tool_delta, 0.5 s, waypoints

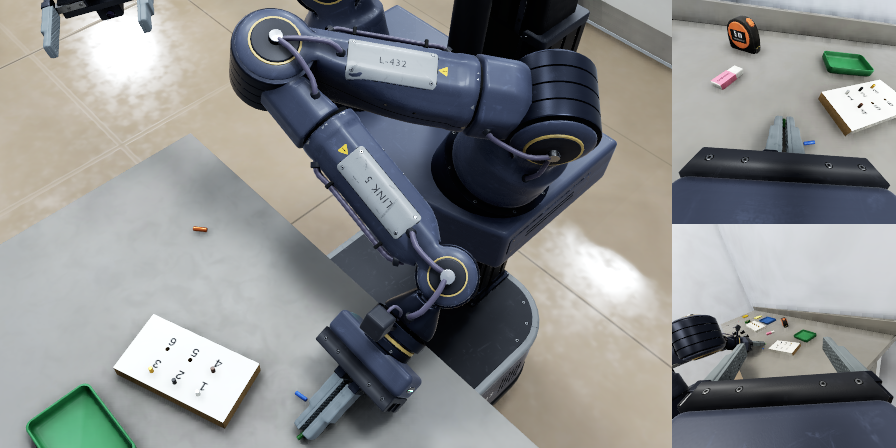R -293 550 721, 18 7 -98, -97 20 -16, 110. L -28 762 308, -67 50 -55, -65 -2 76, 4. Camera 777, 0 79 61, 100 0 0

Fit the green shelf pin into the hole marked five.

R500500500500500500500 L513508494510497462496
